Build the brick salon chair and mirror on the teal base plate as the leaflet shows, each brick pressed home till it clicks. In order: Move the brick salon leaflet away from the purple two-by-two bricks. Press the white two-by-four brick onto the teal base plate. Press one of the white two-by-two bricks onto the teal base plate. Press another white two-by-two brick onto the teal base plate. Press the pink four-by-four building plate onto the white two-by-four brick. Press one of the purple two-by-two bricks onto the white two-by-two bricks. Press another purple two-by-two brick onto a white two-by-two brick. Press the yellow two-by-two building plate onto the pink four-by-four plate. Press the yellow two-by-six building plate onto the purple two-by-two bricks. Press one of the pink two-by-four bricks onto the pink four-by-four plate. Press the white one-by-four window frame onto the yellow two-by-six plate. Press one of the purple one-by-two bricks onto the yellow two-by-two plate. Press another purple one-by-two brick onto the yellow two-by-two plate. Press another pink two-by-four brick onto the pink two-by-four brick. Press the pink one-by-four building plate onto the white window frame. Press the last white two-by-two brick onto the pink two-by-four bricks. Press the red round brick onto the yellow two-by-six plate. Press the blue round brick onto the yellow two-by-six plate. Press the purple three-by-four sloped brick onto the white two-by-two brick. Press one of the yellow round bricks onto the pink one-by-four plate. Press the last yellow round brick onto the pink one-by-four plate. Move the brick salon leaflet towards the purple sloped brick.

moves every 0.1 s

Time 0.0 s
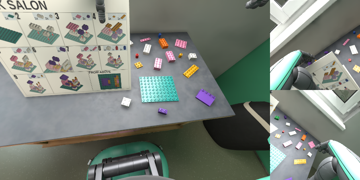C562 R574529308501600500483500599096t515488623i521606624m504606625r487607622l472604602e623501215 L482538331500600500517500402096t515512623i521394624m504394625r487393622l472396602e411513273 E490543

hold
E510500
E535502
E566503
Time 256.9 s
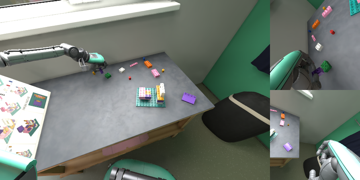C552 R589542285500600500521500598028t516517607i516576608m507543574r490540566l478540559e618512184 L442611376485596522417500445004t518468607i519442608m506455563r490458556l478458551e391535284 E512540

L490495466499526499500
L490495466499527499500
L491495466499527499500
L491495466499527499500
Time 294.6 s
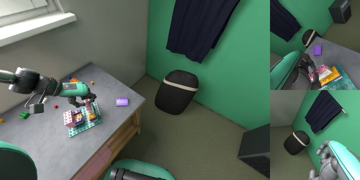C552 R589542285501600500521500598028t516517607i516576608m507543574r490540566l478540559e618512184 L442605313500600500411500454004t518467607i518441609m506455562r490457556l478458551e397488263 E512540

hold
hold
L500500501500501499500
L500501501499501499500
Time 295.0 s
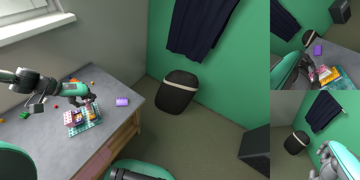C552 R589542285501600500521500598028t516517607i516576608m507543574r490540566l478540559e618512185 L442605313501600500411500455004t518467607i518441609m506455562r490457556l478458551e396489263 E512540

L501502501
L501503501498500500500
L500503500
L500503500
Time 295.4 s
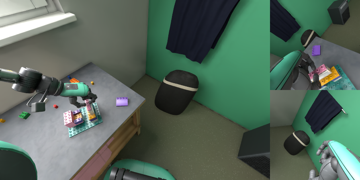C552 R589542285501600500521500598028t516517607i516576608m507543574r490540566l478540559e618512184 L442607313501600497411499455004t518467607i518441609m506455562r490457556l478458551e397489266 E512540

L500502500
L500501500
hold
Lt500496498i501508495
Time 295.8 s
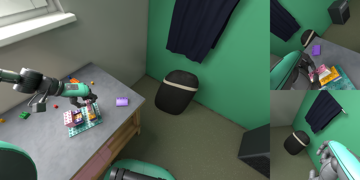C552 R589542285501600500521500598028t516517607i516576608m507543574r490540566l478540559e618512185 L443607313501600497411500455004t518467607i518441609m506455562r490457556l478458551e397490266 E512540

hold
L500501500
L500502500
hold
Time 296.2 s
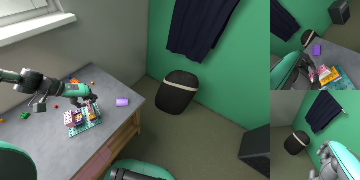C552 R589542285501600500521500598028t516517607i516576608m507543574r490540566l478540559e618512185 L443608313501600497411500455005t518468607i518442608m506455562r490457556l478458551e397490266 E512540

hold
L500502500498500504500t501489494i502511494m500501502r500500501l501501501
L500503500497500507500t502482489i504517489
L500506500497500506500t502478487i504520487m500500501
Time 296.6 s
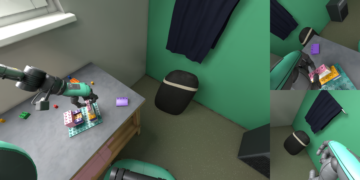C552 R589542285501600500521500598028t516517607i516576608m507543574r490540566l478540559e618512185 L442608313495600495411493455004t518468607i518442607m506456564r490458557l479459552e400488269 E512540

L500508500
L499510500m500499499r500499499l500499499
L499512499t502478486i504520487
L499512499
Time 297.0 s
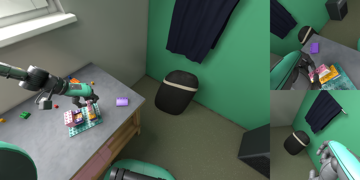C552 R589542285501600500521499598028t516517607i516576608m507543574r490540566l478540559e618512185 L443609314494600494411492455005t518468606i519442607m506455563r490457556l478458551e402488272 E512540

hold
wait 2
L499508499
L499505500
L499503500
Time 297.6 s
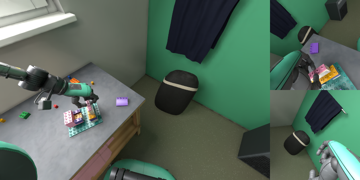C552 R589542285500600500521500598028t516517607i516576608m507543574r490540566l478540559e618512185 L442609314493600494411491455005t518468607i519442607m506455563r490457556l478458551e402487271 E512540

L499501500t501483491i503516491
Lt500494497i501506497
Lt500501499i500500499
Lt500502500i500499500
Lt500503501i500498500
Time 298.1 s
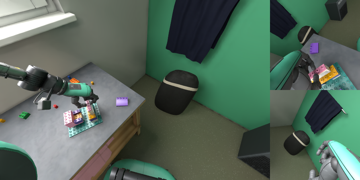C552 R589542285501600500521500598028t516517607i516576608m507543574r490540566l478540559e618512185 L442608313494600494411492455005t518468606i519441607m506455563r490457556l478458551e402487270 E512540

Lt500503501i500497500
L500500499t500505500i499492500m500501502r500501501l500501501
Li499492500m500501505r500500503l500500503
Lt499503499m500502507r500502506l500501504
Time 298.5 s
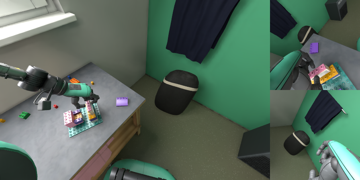C552 R589542285501600500521500598028t516517607i516576608m507543574r490540566l478540559e618512184 L442609313494600494411491455014t518474607i518434607m506456565r490457557l478458552e402487270 E512540

Li499498500m500501507r500501503l501503504
Lm500500506r500503504l501502505
L500498500r500501505
L500496500l500500502
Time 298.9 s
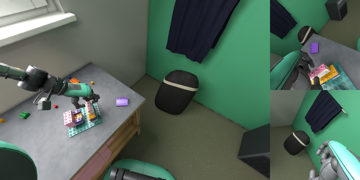C552 R589542285501600500521500598028t516517607i516576608m507543574r490540566l478540559e618512184 L442608313494600494411492455016t517475606i517432607m506456573r490460563l479461558e402487270 E512540

L500491500m500500501r500500502l500500502
L500485500r500500501e502491489
L500482500e501491486
L500484500e502491488
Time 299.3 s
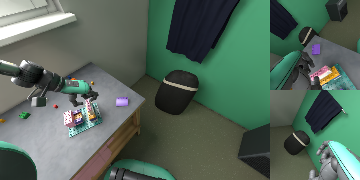C552 R589542285501600500521500598028t516517607i516576608m507543574r490540566l478540559e618512184 L442603313494600494411492455016t517475606i517432607m506456574r490460566l478461560e403484266 E512540

L500490500
hold
hold
hold
